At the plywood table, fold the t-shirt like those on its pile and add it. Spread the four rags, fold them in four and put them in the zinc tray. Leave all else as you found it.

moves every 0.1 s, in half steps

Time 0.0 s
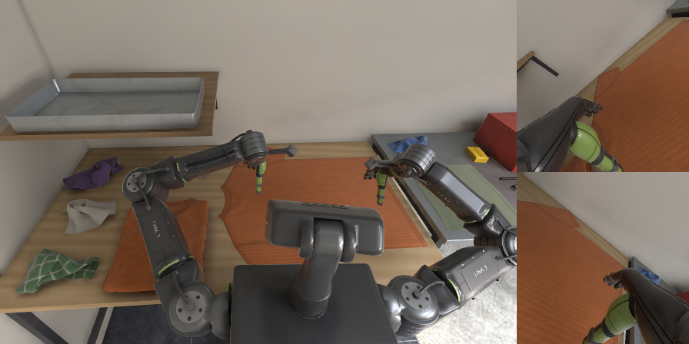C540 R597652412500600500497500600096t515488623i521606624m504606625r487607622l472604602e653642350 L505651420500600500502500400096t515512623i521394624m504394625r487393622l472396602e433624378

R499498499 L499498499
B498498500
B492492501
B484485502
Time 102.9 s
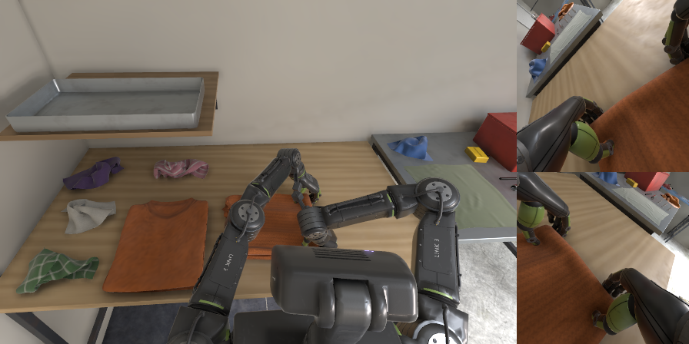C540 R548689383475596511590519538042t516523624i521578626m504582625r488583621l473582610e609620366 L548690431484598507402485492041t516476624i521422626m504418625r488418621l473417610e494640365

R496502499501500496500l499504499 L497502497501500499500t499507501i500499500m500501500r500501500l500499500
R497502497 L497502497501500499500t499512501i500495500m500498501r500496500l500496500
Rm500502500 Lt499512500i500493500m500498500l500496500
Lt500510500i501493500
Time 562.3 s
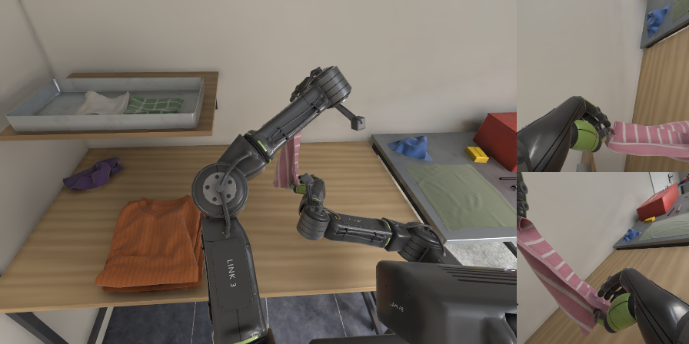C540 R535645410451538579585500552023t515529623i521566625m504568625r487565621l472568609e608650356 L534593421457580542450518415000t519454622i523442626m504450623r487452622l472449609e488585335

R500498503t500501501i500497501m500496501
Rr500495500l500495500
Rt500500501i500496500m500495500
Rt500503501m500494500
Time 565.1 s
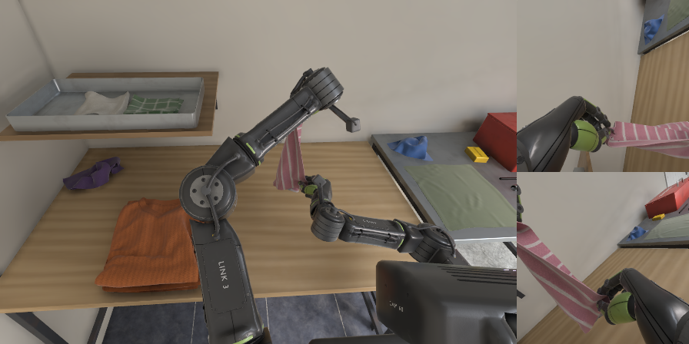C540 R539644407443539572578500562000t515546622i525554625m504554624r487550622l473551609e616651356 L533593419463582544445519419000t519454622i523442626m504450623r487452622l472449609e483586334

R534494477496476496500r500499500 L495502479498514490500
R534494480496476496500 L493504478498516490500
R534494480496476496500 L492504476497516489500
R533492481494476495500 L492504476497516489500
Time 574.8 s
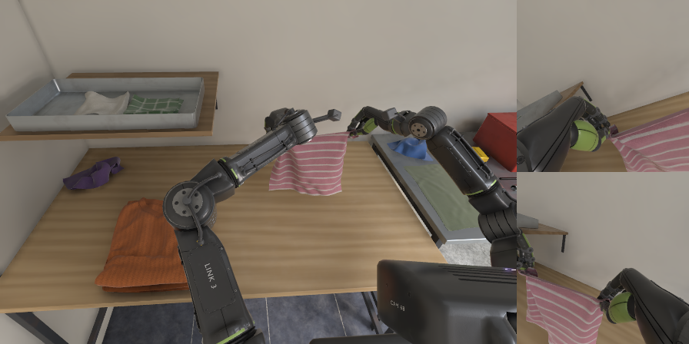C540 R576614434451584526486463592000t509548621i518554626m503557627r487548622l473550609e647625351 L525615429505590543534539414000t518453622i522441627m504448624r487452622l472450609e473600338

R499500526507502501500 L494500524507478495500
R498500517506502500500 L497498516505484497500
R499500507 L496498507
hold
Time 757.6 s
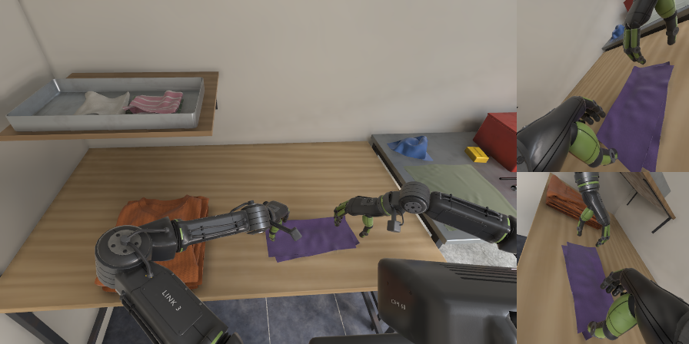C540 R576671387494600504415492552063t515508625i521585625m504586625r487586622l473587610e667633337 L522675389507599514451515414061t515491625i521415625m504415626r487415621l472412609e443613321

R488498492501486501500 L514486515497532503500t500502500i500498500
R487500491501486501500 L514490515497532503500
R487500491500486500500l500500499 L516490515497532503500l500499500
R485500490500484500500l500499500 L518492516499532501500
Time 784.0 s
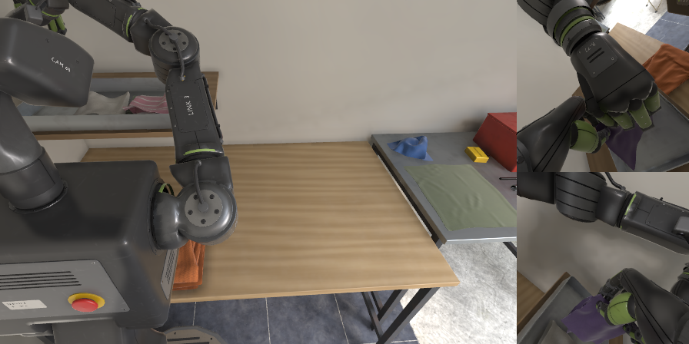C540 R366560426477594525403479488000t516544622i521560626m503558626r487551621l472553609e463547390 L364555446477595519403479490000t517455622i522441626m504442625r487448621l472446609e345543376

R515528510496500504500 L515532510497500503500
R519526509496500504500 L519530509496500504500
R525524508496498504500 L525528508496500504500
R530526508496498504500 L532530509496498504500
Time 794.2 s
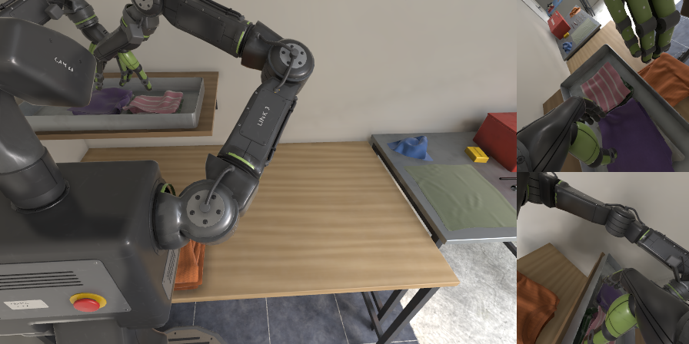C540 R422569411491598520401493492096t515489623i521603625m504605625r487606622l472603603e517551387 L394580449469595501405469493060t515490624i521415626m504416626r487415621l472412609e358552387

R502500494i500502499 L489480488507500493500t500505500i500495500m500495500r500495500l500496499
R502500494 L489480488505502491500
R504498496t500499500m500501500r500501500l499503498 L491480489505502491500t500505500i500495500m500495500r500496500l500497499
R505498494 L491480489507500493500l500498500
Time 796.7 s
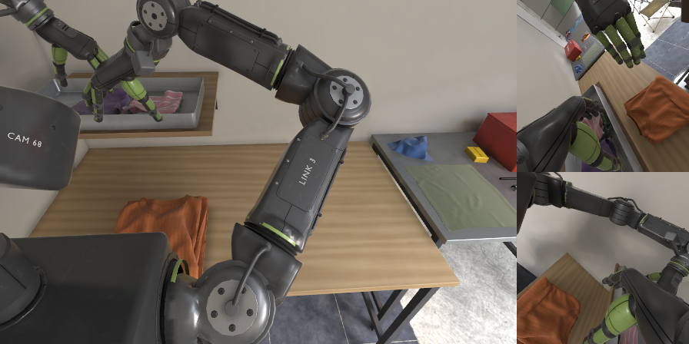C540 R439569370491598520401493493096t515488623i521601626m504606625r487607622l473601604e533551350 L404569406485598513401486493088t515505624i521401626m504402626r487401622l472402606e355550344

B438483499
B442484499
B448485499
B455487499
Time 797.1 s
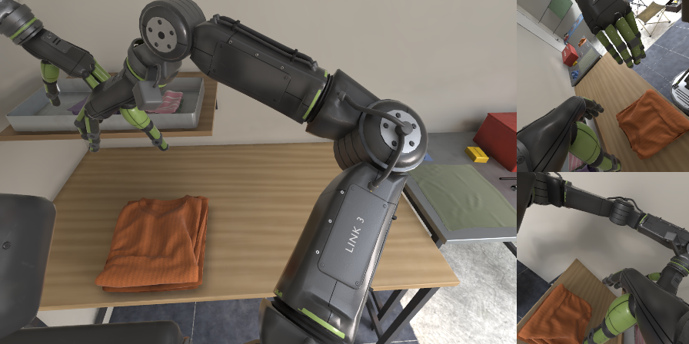C540 R448569346491597521401493493096t515488623i521601626m504606625r487607622l473601604e542551325 L413568382485598514401486493088t515505624i521401626m504402626r487401622l472402606e364550320

B464490499
B475493499
B488497500
hold
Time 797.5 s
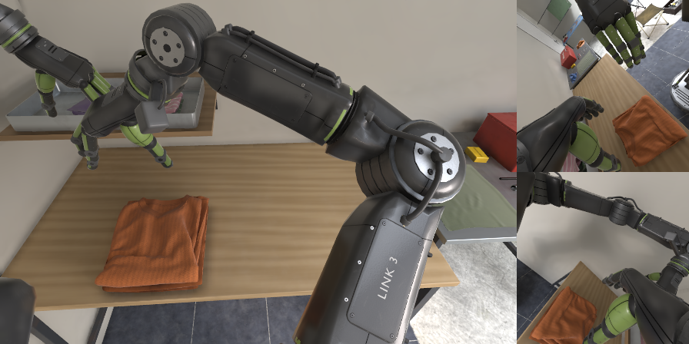C540 R452569337491597521401493493096t515488623i521601626m504606625r487607622l473601604e546552314 L416568373485598514401486493088t515505624i521401626m504402626r487401622l472402606e369550309

hold
hold
hold
hold
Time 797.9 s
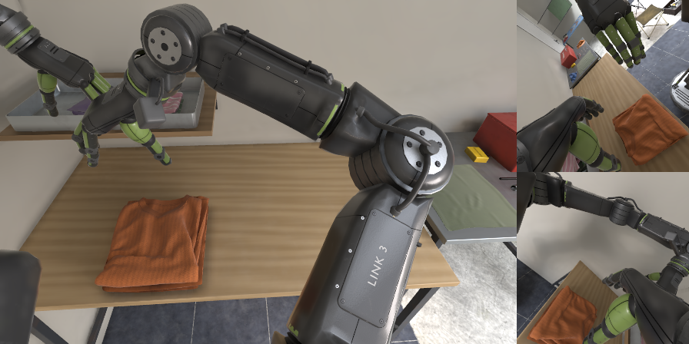C540 R450569339492598520400493493096t515488623i521601626m504606625r487607622l473601604e546551314 L415569375485598513401486493088t515505624i521401626m504402626r487401622l472402606e368550309

hold
hold
hold
hold
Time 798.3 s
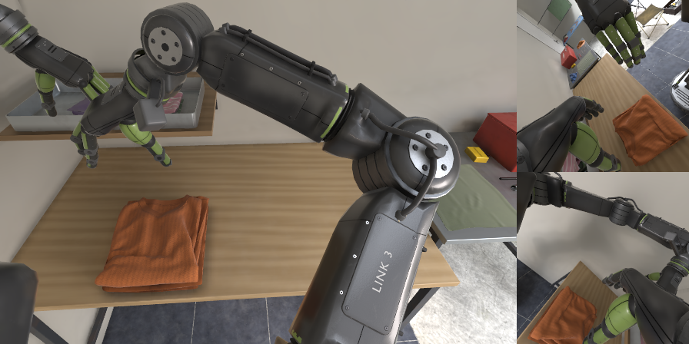C540 R451569338491598520401493493096t515488623i521601626m504606625r487607622l473601604e546551314 L415569374485598513401486493088t515505624i521401626m504402626r487401622l472402606e368550309

hold
hold
hold
hold
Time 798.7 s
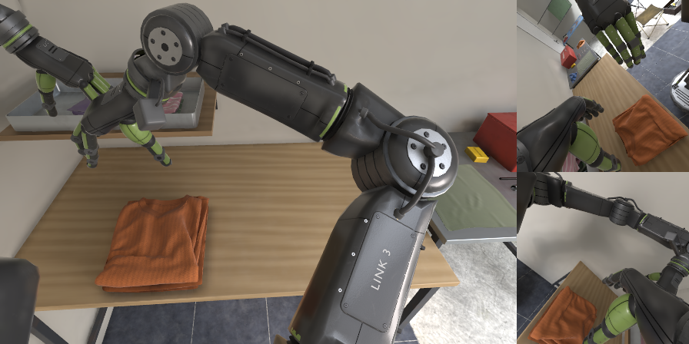C540 R451569338492598520400493493096t515488623i521601626m504606625r487607622l473601604e546551314 L415569374485598513401486493088t515505624i521401626m504402626r487401622l472402606e368550309

hold
hold
hold
hold
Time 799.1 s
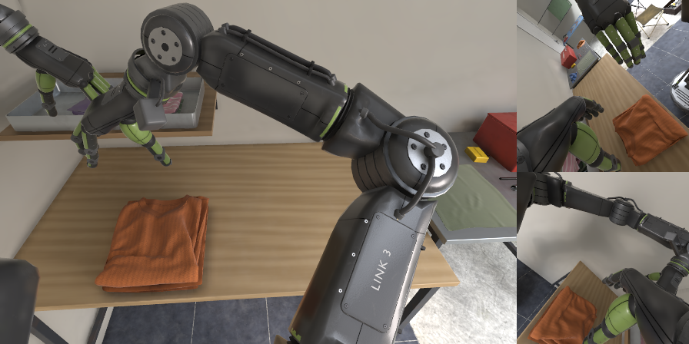C540 R451569338492598520400493493096t515488623i521601626m504606625r487607622l473601604e546551314 L415569374485598513401486493088t515505624i521401626m504402626r487401622l472402606e368550309

hold
hold
hold
hold
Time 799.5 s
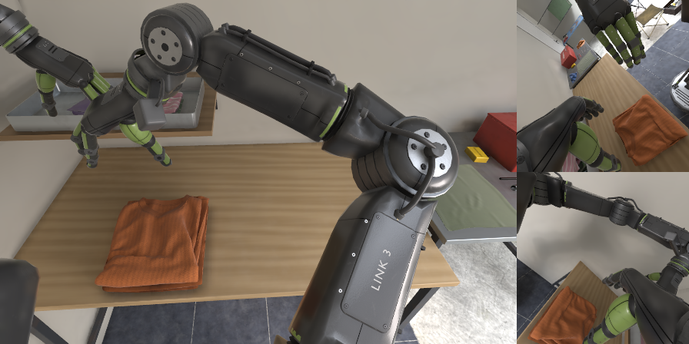C540 R451569338492598520400493493096t515488623i521601626m504606625r487607622l473601604e546551314 L415569374485598513401486493088t515505624i521401626m504402626r487401622l472402606e368550309

done
